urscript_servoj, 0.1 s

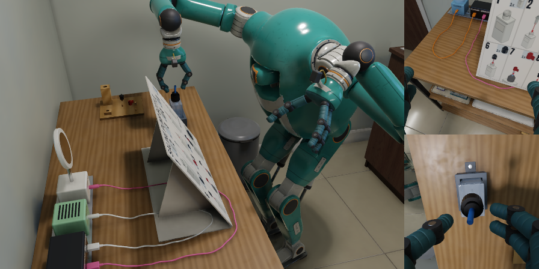R joints 122 65 -76 113 106 -91 92, 448 -123 954, 0 -1 -100, 96 -28 0, 42, tips 0 -30 145, 12 29 147, -12 29 147. L joints 7 69 68 141 -102 94 -60, 393 434 1056, 79 4 -61, 3 -100 -3, 126, tips 0 75 145, 12 -74 147, -12 -74 147. Torso joints 388. Base. Camera 932 1006 1542, -39 -74 -55, -88 47 -2
servoj([2.1211, 1.1294, -1.3228, 1.9748, 1.8501, -1.5863, 1.6084]) # right
rq_move(170) # right
set_thumb([0.000, -0.030, 0.145]) # right
set_index([0.012, 0.029, 0.147]) # right
set_middle([-0.012, 0.029, 0.147]) # right
servoj([0.1211, 1.1964, 1.1812, 2.4532, -1.7794, 1.6366, -1.0426]) # left
rq_move(0) # left
set_thumb([0.000, 0.075, 0.145]) # left
set_index([0.012, -0.074, 0.147]) # left
set_middle([-0.012, -0.074, 0.147]) # left
set_torso([0.388])
set_base([0.000, 0.000, 0.0000])

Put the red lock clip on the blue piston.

servoj([2.1337, 1.1720, -1.2796, 1.9317, 1.8837, -1.6450, 1.3954]) # right
set_middle([-0.012, 0.030, 0.147]) # right
set_base([0.000, 0.000, -0.0001])
